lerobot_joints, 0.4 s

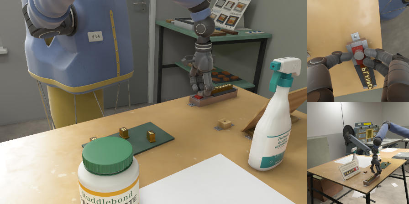R joints 118 11 -111 114 -60 17 47, 615 124 47, 1 9 -100, -83 55 4, 29, tips 0 -26 158, 15 25 160, -15 25 160. Torso joints 587. Base. Camera 1165 -745 456, -62 67 -41, 72 69 2
{"j1.pos": 118.1, "j2.pos": 11.2, "j3.pos": -110.6, "j4.pos": 114.3, "j5.pos": -60.4, "j6.pos": 17.2, "j7.pos": 47.2, "grip.pos": 19, "thumb_x.pos": 0.0, "thumb_y.pos": -26.2, "thumb_z.pos": 158.1, "index_x.pos": 15.2, "index_y.pos": 25.2, "index_z.pos": 160.3, "middle_x.pos": -15.2, "middle_y.pos": 25.3, "middle_z.pos": 159.9, "t1.pos": 587.2, "forward.pos": 0.0, "left.pos": 0.0, "turn_left.pos": 0.0}

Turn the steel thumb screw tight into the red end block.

{"j1.pos": 121.3, "j2.pos": 9.8, "j3.pos": -114.6, "j4.pos": 114.7, "j5.pos": -55.4, "j6.pos": 18.1, "j7.pos": 3.4, "grip.pos": 19, "thumb_x.pos": 0.0, "thumb_y.pos": -25.5, "thumb_z.pos": 157.6, "index_x.pos": 15.2, "index_y.pos": 25.5, "index_z.pos": 160.2, "middle_x.pos": -15.2, "middle_y.pos": 25.6, "middle_z.pos": 159.8, "t1.pos": 588.2, "forward.pos": -0.1, "left.pos": 0.0, "turn_left.pos": 0.0}
